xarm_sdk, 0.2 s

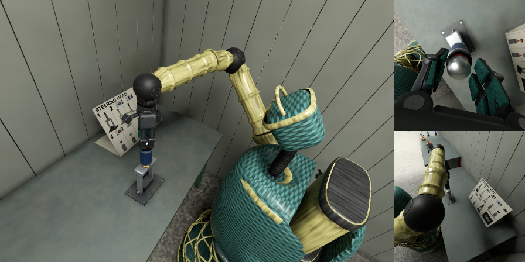R 491 226 343, 1 1 -100, 87 -49 0, 49. Camera 65 564 887, 40 -65 -65, -74 -64 18
arm.set_servo_cartesian([491.2, 225.8, 342.5, 179.9, -0.6, 60.3])
arm.set_gripper_position(369)

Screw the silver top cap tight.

arm.set_servo_cartesian([491.4, 225.6, 341.4, 179.9, -0.6, 83.8])
